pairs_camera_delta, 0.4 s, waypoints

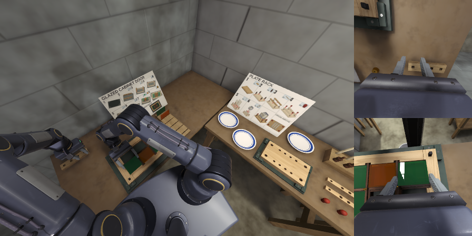R -281 260 710, 42 82 39, -71 57 -41, 84. L -562 217 697, 0 58 81, -71 57 -41, 39. Base. Camera 767, 0 -58 -81

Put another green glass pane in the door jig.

R: position x=+3 y=+4 z=+2 grip=-5 | L: position x=+0 y=+0 z=+0 grip=+1
